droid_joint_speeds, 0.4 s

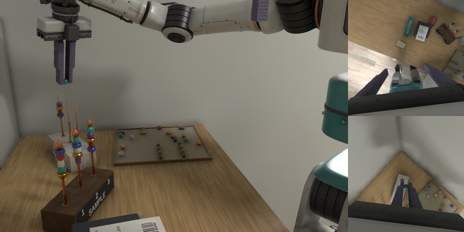R joints 51 73 -19 60 -130 105 -122, 389 -732 215, 2 -24 -97, -100 -5 0, 15. L joints 130 2 -92 77 -50 98 -103, 370 -51 403, 0 0 -100, 0 -100 0, 128. Torso joints 382. Base. Camera 770 158 416, -63 -71 -32, -75 66 0

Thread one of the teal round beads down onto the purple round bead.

[0.28, -0.16, -0.13, -0.28, -0.21, -0.06, -0.17, 0.92, 0.00, 0.00, 0.00, 0.00, 0.00, 0.00, 0.00, 0.00, 0.000, 0.000, 0.000, 0.000]
